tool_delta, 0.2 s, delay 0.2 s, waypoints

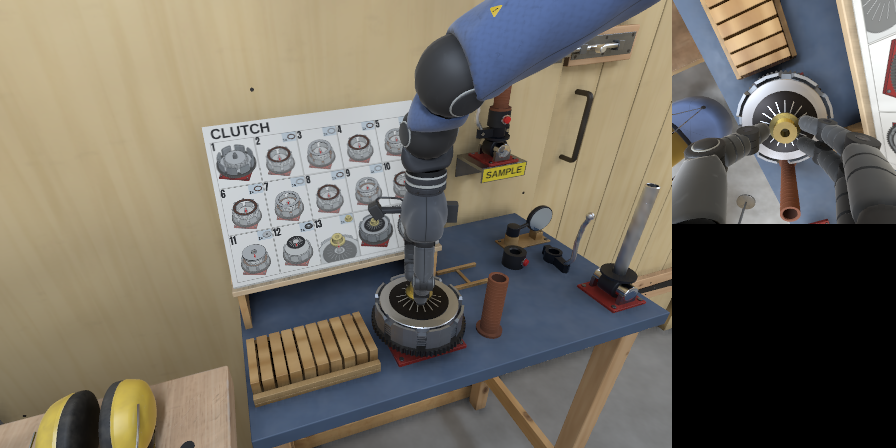R 119 414 509, 0 100 0, 15 0 99, 36, tips 0 -30 177, 15 28 178, -15 29 178. Base. Camera 535, -3 50 87, 100 6 0

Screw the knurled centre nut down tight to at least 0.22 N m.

R500500500500500502489t500506500i500495500m500495500 B500500500
